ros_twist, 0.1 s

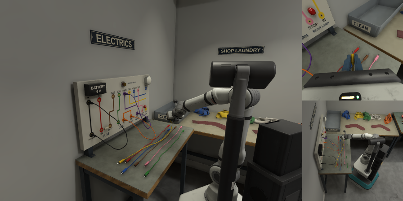R 532 50 89, 77 -9 -63, -12 -99 0, 10. Base. Camera -420 597 492, 90 -37 -23, -38 -93 0

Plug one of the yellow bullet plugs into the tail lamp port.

twist: {linear: {x: 0.074, y: 0.016, z: 0.085}, angular: {x: 0.03, y: 0.00, z: 0.55}}
gripper: {position: 0.000}
cmd_vel: {linear: {x: 0.000, y: 0.000}, angular: {z: 0.00}}
